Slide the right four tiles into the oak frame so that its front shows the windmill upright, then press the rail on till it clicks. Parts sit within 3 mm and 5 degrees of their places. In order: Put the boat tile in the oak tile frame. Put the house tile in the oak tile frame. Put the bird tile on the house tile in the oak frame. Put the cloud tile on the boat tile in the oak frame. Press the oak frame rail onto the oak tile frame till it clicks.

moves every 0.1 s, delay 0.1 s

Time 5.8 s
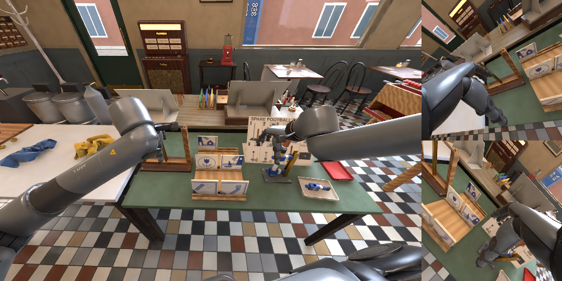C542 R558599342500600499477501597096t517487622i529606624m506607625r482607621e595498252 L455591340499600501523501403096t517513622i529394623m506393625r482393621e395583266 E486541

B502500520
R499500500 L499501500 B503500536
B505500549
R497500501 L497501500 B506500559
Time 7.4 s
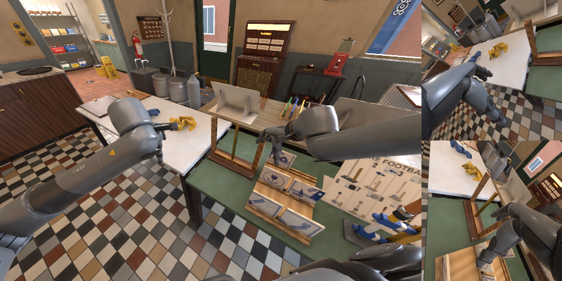C542 R558599342500600499477501597096t517487622i529606623m506607625r482607621e595498252 L455591340500600500523501403096t517513622i529394623m506393625r482393621e395583266 E486541

hold
hold
hold
E496499
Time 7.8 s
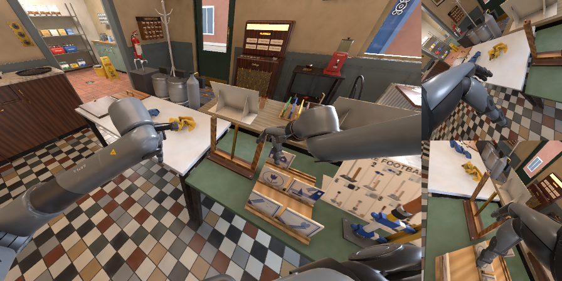C542 R558599342500600499477500597096t517487622i529606623m506607625r482607621e595498252 L455591340500600501523501403096t517513622i529394623m506393625r482393621e395583266 E486541

E478496
E452491
E433488
E433488
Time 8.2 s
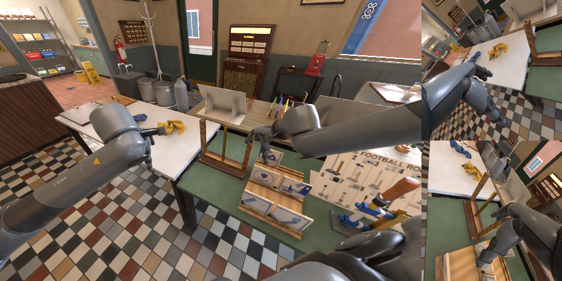C540 R538600349500600500462500592096t517487622i529606623m506607625r482607621e589499267 L437592331499600500538501407096t517513622i529394623m506393625r482393621e389583248 E477539

E454492
hold
hold
hold
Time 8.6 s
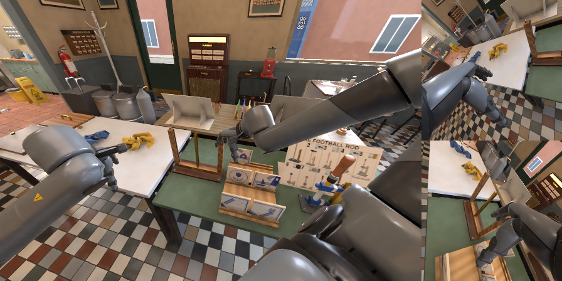C538 R518601354500600499448500585096t517487622i529606623m506607625r482607621e581500280 L421592320499600500552501415096t517513622i529394623m506393625r482393621e387584230 E468538

hold
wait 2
R506501503503495498500t500502501i500498501m500497500r500497500e509506501
R512503507506490497500t500508502i499492501m500492500r501492500e518512501
R518506510509484494500t500511501i499489501m500488500r501488500e520516502
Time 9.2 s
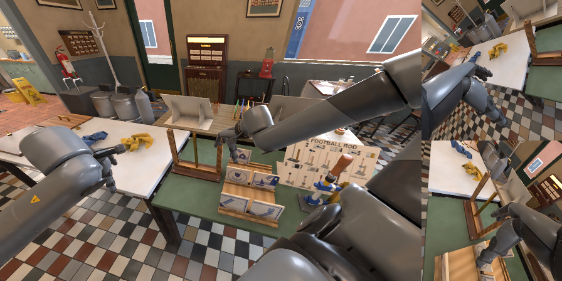C538 R520601355502600503443499582096t517489622i529605624m506605625r482605621e586502281 L421592320499600500552501415096t517513622i529394623m506393625r482393621e387584230 E468538

R521509512512479491500t500511501i499488500m500488500r501489500e520516502
R520512512514476489500t500512500i499489500m500488500r501488500e518516503
R519513510515475487500t500512500i499488500m500488500r501488500e516517503
R517513508515474485500t500512500i499488500m500488500r501488500e515516503
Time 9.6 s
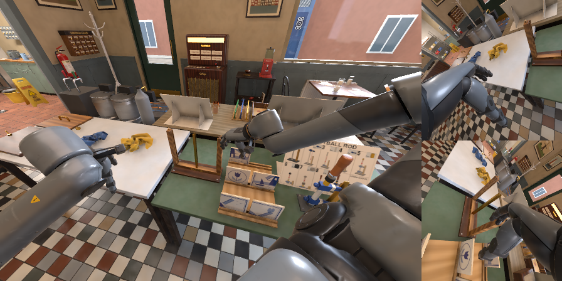C538 R528605360512596524419496559069t517503624i527589625m506590625r484590621e593510282 L421592320499600500552501415096t517513622i529394623m506393625r482393621e387584230 E468538

R516512508515474484500t500511500i499488500m500488500r501488500e513515503
R514511507515475484500t500510500i499488500m500488500r501488500
R512510507515475483500t500509500i499493500m500489500r501490500
R511508507515476483500t500509500i499495500m500495500r500495500
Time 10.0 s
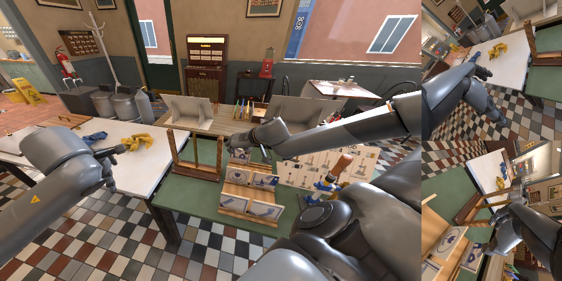C538 R535610365519584551403508523041t517517624i526574625m506575625r485574621e598516283 L421592320499600500552501415096t517513622i529394623m506393625r482393621e387584230 E468538

R510507507515476482500t500501500i500497500r500497500
R509505506515476482500t501513497i499489498m500495499
R509504505515476482500t500502500i500499500m500498500
R509503506515476482500t500510498i500495499m500497499
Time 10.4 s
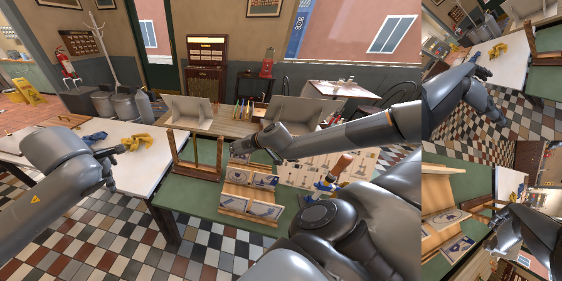C538 R540612368516564576406534491024t517526623i525566624m506569624r485570621e601520283 L421592320499600500552501415096t517513622i529394623m506393625r482393621e387584230 E468538

R508503506515477482500t499496501i500504501m500501500
R508502505515478481500
R507501504515478481500
R507500504514477480500i500502500
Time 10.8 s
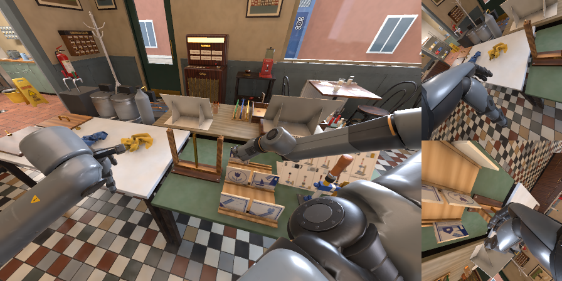C538 R542612371500541591427563472027t517525623i525568625m506569624r485570621e603523282 L421592320499600500552501415096t517513622i529394623m506393625r482393621e387584230 E468538

R506499503514477480500
R507500503514477480500
R506500502514477480500
R506500501513478480500
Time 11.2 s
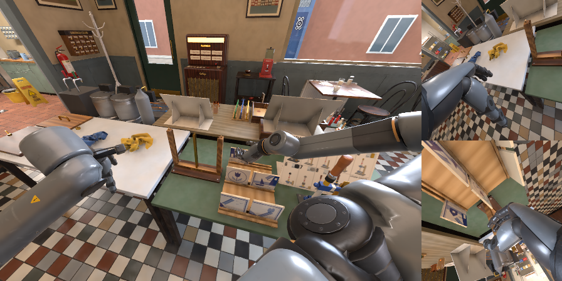C538 R544612373476524594462587468029t516524624i526570625m506569624r485570621e605524281 L421592320499600500552501415096t517513622i529394623m506393625r482393621e387584230 E468538

R506500500513478480500
R506501499513478479500
R507501499513478479500
R507503498512477479500
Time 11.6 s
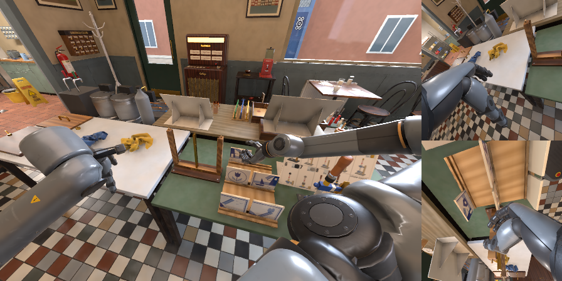C538 R546612373451518586502598481029t517524624i526570625m506569624r485570621e606526279 L421592320499600500552501415096t517513622i529394623m506393625r482393621e387584230 E468538

R507503498511477478500
R508504497511478478500
R508505496510478478500
R508506496510477477500
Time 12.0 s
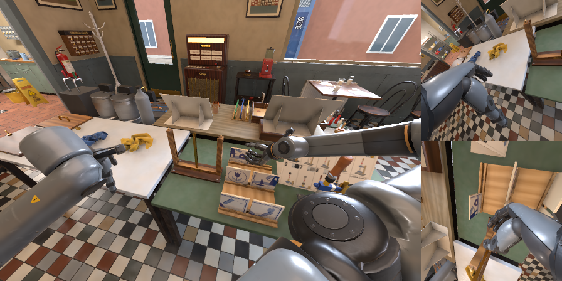C538 R548614371431525568537593505029t517524624i526570625m506569624r485570621e607527277 L421592320499600500552501415096t517513622i529394623m506393625r482393621e387584230 E468538

R509507495510477477500
R510508495509478477500
R511509495508478477500
R512510495507477476500
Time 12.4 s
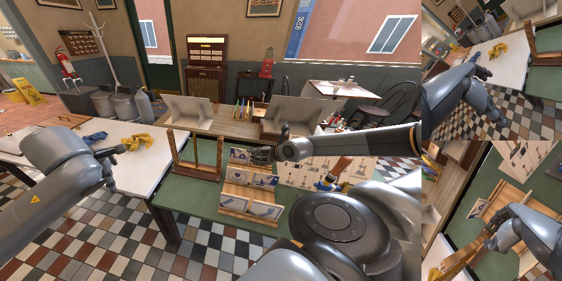C538 R552618368423543546561572534029t517524624i526570625m506569624r485570621e607526276 L421592320499600500552501415096t517513622i529394623m506393625r482393621e387584230 E468538

R513511495506477476500
R514512495505478476500
R515513495505478476500
R515513496505478476500
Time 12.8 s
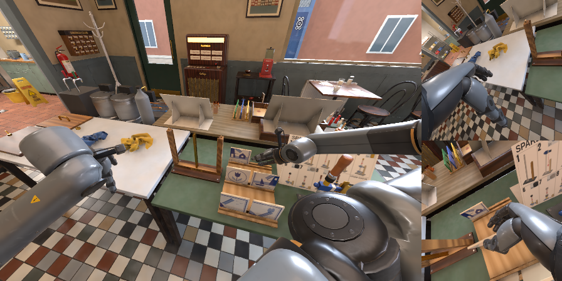C538 R559624365431568525565544562029t517524624i526570625m506569624r485570621e606526277 L421592320499600500552501415096t517513622i529394623m506393625r482393621e387584230 E468538

R515513497504478475500
R516513498503478475500e500503505
R516513500502478475500
R515513501502478475500
